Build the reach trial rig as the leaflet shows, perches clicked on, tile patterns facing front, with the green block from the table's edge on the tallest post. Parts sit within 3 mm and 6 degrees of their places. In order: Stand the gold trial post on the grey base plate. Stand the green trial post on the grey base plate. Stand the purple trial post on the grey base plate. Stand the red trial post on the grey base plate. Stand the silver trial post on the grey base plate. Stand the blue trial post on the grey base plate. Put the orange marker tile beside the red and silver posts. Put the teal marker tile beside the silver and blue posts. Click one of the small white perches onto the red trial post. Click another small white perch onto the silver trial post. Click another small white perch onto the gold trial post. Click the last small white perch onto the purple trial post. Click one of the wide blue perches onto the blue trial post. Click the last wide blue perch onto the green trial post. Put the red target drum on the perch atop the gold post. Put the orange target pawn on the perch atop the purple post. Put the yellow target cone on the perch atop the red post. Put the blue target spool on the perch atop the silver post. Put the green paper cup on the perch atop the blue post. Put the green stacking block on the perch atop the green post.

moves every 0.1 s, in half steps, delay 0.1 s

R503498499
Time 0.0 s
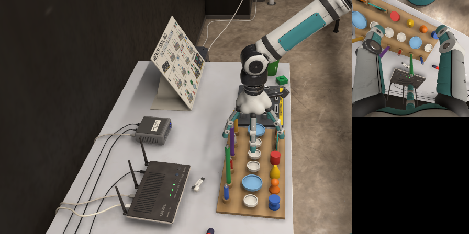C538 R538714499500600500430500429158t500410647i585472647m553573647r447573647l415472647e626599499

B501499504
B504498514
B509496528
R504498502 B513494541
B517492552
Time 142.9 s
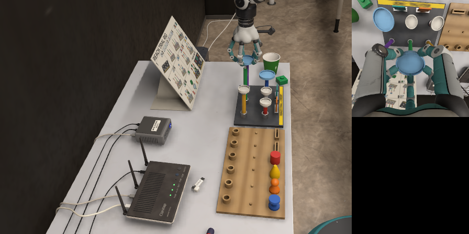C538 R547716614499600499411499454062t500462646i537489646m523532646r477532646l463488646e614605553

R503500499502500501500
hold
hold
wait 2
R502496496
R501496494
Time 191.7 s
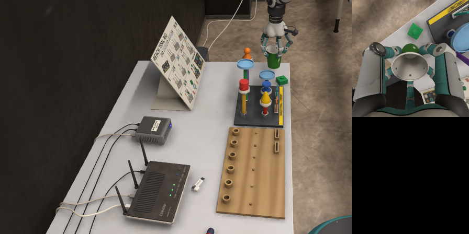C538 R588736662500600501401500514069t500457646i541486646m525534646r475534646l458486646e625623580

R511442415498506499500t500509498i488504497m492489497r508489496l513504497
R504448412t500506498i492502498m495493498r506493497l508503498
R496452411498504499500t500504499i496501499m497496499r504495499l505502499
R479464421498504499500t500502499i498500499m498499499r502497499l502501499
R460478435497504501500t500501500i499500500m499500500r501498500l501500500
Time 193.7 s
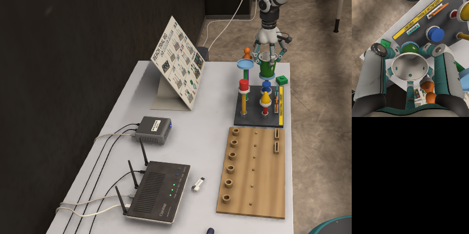C538 R573730632500600499402500520068t500458647i540487646m525534646r475534646l459487646e621608564

Rt500500499i500500499m500500499r500500499l500500499
Rt500499499m500501499r500500499l500500499
Ri501500499m500501500r500501499l499500500
Rt500497500i503499500m502502500r498502500l497499500
Rt500493501i507498501m504506501r495506501l493498501
Rt500492501i508498501m505507501r495507501l493497501
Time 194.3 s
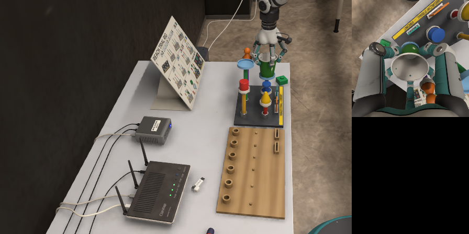C538 R573730632500600499402500520073t500455646i542486645m526536646r474536646l457486646e621608564

Ri506498501
Rt500497500
R503496499i502499500l499500500
R503480499l499500500
R501462498
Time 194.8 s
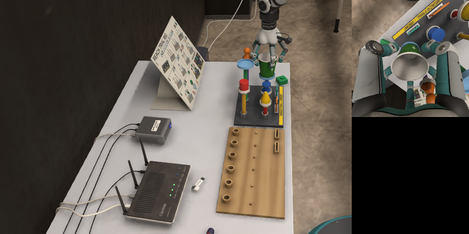C538 R573729632500600499402500520088t500448647i549484647m530542647r469542646l451484647e621608564

R504444497
R509436500t500502500i498501500m499498500r501499500l502501500
R516440504500498500500t500505500i495502500m497496500r503496500l505502500
R526454507498496499500t500509500i492503500m495493500r505493500l508503500
R537472511498488499500t500510500i490503500m494492500r506492500l510503500
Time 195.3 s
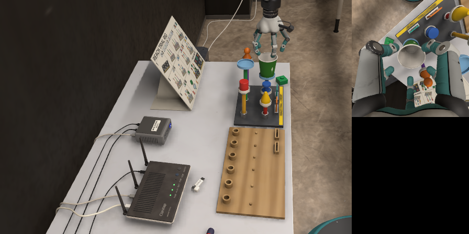C538 R575715633500600500402500519082t500451647i547485646m529540647r471540646l453485647e626602559

R548488517500478500500t500507499i490503498m493491498r506491498l511503498
R553504519500472500500t500501500i499500500m499499500r501500500l501500500
R554514522502468501500t500502500i499500500m499499500r501500500l501500500
R546518520502466501500t500506499i493502499m495493499r505494499l507503499
R538518518500466500500t500516495i478507493m487481492r513481493l522507492
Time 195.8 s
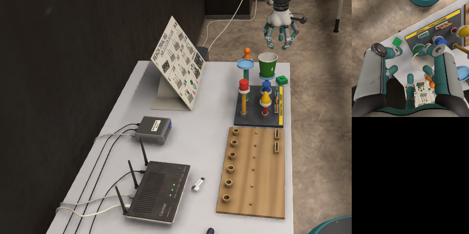C538 R589715639500600499400500492063t500461646i538487646m523532646r477532646l462488646e631602561

R532524517500466500500t500499500i500500501m501501500r500500501l499500500
R529530518500466500500l493498502
R530540521502466501500
R526552523502466501500t500497501
R516568525503466499500
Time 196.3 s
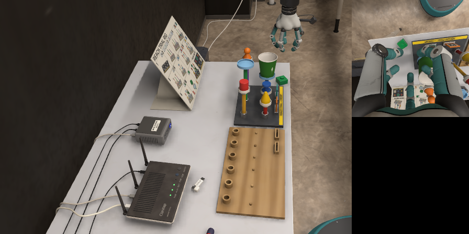C538 R596724644499600499407499463062t500460646i537488647m523531646r478531647l463488646e632606568

R504582527503470499500i501500500
R494592524500478500500
R490594519500486500500
R490592515
R493586510502498501500
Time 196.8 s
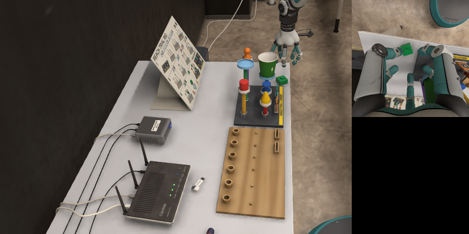C538 R596748651500600499417500444064t500460646i538488647m524532646r477532647l463488646e627622581

R496566503
R500544500
R502520496
R501504498
hold
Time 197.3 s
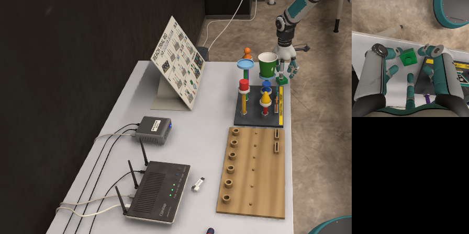C538 R595762652500600500417500444064t500460646i538488647m524532646r477532647l463488646e625629585

hold
R501512498
R501524498
R502530496
R503524499t500501500i498501500m499499500r501498500l501500500
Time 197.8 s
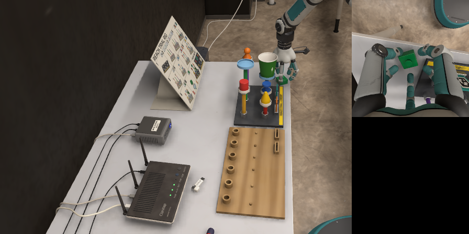C538 R595766652500600500417500444064t500460646i538488647m524532646r477532647l463488646e624632586

R504516497t500505500i495502500m497497500r503495500l504501500
R501504498t500508500i491503500m495494500r505493500l508502500
Rt500510500i490503500m494492500r503495500l510503500
Rt500505500i494502499m497495500r503495499l504501500
Rt500505500i496501500m498496500r503496500l504502500
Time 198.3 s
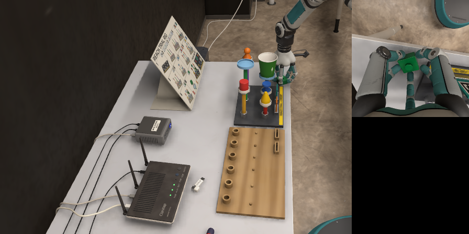C538 R595769653500600500417500444046t500470646i529491647m518526646r481526647l470490647e624634587

Rt500502499i495501498m498497499r503497499l504501499
Rt500511495i483505492m491487493r509487493l516505493
R502496496t500518490i473509484m484478486r516478485l527509485
R502478496t500520490i471509483m483477484r517476483l530510482
R502454496t500521489i470509482m482478484r518475482l532510480
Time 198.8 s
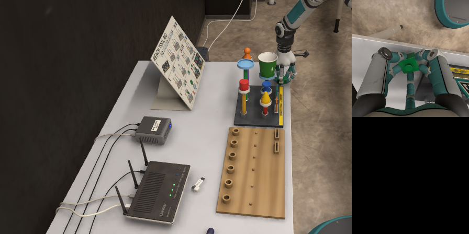C538 R595767652500600500417500444037t500473645i524497644m518517643r484522645l471491646e624633586

R506428494t500522488i472502484m480484486r519473480l534511478
R508410489i473498485m479488487
R509398482501504498500t500521489i474495487m478490488r518474481l533510480
R507396479500508500500t500520489i475494487m477491489r517475482l532510481
R505396473500510500500i475494487m477493489l531510481
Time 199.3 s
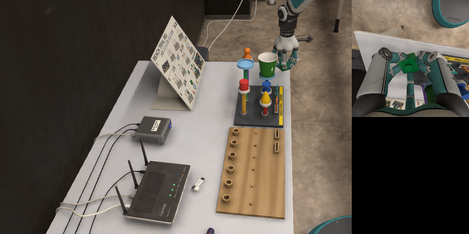C538 R596744649500600501416500446036t500473645i523499644m518515643r484522645l471491646e629616577

R502398467498512499500i475493487m477494489
R490402463498514499500i475491488
R477406458500516500500i476490488m477495489
R458418452500516500500m476496490r518476482
R441432450497518501500i476489488
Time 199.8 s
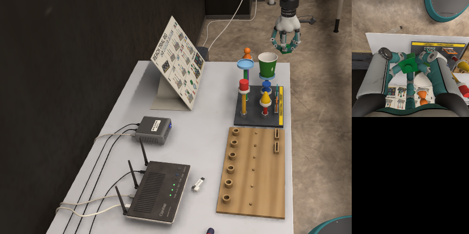C538 R591718639500600501409500458036t500473645i523498644m517515643r483522645l471491646e631602561

R428448448497518501500i476488488m475497490r519476482
R419458447500518500500i476487489m475498490
R415466447500516500500
R414472449497516501500i476486489m474499491
R412480448497518501500
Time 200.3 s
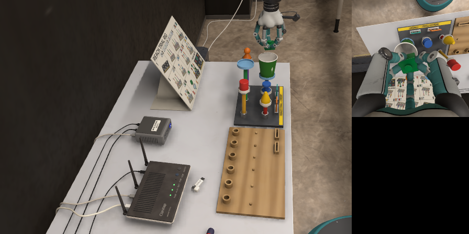C538 R569707625500600500403500474036t500473645i523498644m517516643r483522645l471490646e625599553

R412490448499518502500
R418506449499518502500
R427522454499518502500
R451532469
R475530482
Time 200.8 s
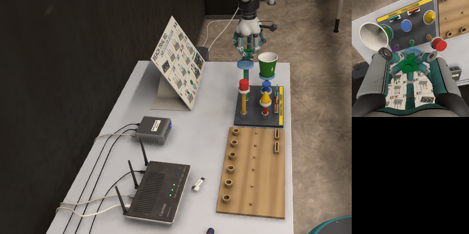C538 R548711613500600500401500489036t500473645i523498644m517516644r483522645l471490646e616603551

R494518494
R501504498i477486490m475499491l531511481
hold
hold
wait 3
R504498502
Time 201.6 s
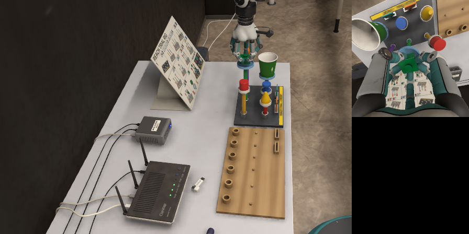C538 R547713612499600500401499489036t500473645i523498644m517516644r483522645l471491646e615604552

Ri478486490m476500492
hold
hold
R502506496
R502512496503500499500
R504514497
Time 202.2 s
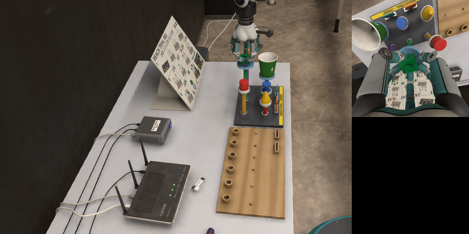C538 R547714612500600500401500489036t500473645i523498644m517516644r483522645l471491646e614604552

R504512497502500501500t500515492i483492493m483498494r514481487l524509486
R504508497502500501500t500505498i495498499m495499499r505493497l509503497
R503502499t500499500i500499500m500501500r500500501l500500501
Ri500499500m500501500r500501500l499500500
Ri500499500
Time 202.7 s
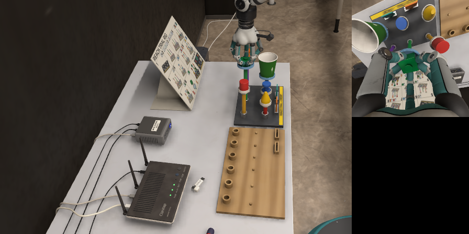C538 R547716612499600502401500489040t500471645i524499645m519516644r482524646l469490647e614604552

Rt500500499i501498500m499502500r500500499l500500499
Rt500497500i503498500m501504500r499502500l498499500
Rt500492501i510493501m504510501r496506500l494498500
Rt500488501i514491501m506515502r493509500l490497500
Rt500492501i511492501m504512502r495507500l494498500
Ri506495501l498499500
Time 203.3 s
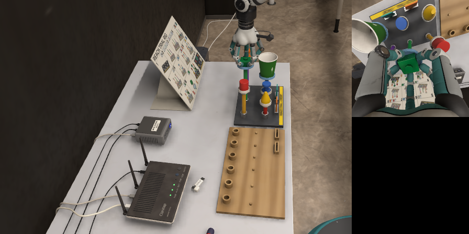C538 R547717612500600501401500489059t500462646i535491645m523528645r478531646l462488646e614604552

Rr499501501
R501494498r500500501
R501480498
R503462499t500497500i502499500m501503500r499502500l498499500
R508442498t500494500i506498500m503505500r497505500l495498500
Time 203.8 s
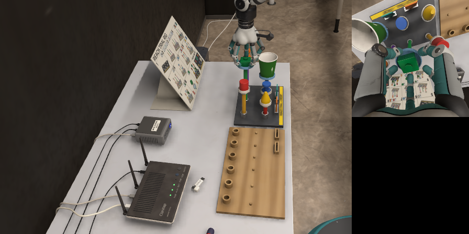C538 R547714612499600502401500489065t500460646i538488646m524532646r476533647l461487646e615603551

R514430496t500491500i509497500m505508500r495507500l491497500
R533432493t500490500i510496500m507509500r494509500l490497500
R554442488t500489500i511496500m507510500r493509500l489497500
R571456486t500489500i511496500m507510500r493510500l489497500
R580470482t500489500i511496500m507509500r493510500l489496500
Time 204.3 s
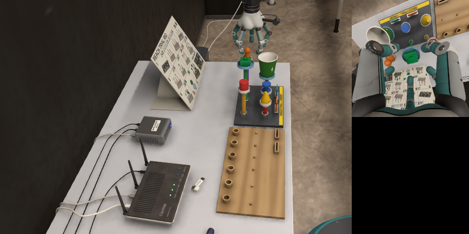C538 R555698610499600502401499489092t500446646i551483646m532544646r469543647l449483647e626594544

R582482483t500489500i511496500m507509500r493509500l489496500
R577488484t500489500i511497500m507509500r493509500l488496500
R561494488t500489500i511497500m507510500r493509500l488497500
R544498490t500489500i511497500m507510500r493510500l489497500
R523498494t500488500i511496500m507510500r493510500l489497500
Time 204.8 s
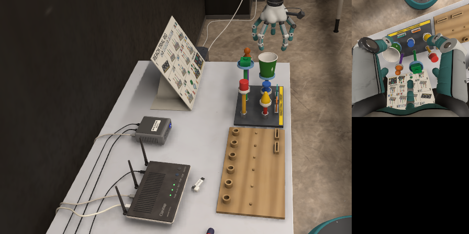C538 R575694606499600502401499489127t500428647i568478647m542558647r458558647l432478647e637588536

Rt500489500i511496500m507509500r493509500l489496500
Rt500488500i511496500m506509500r493509500l489496500
Rt500491500i509497500m505507500r495507500l491497500
Rt500495500
hold
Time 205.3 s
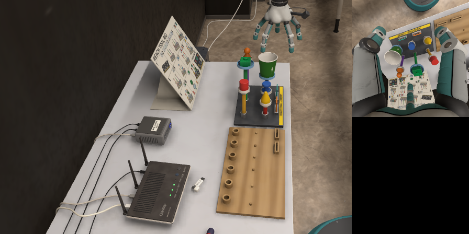C538 R576694606500600501401500489158t500410647i585472647m552572646r447572647l415472647e637588536

hold
hold
hold
hold
hold
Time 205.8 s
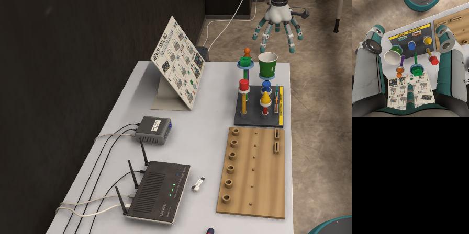C538 R576694606500600501401500489158t500410647i586472647m553573647r447573647l414472647e637588536

hold
hold
hold
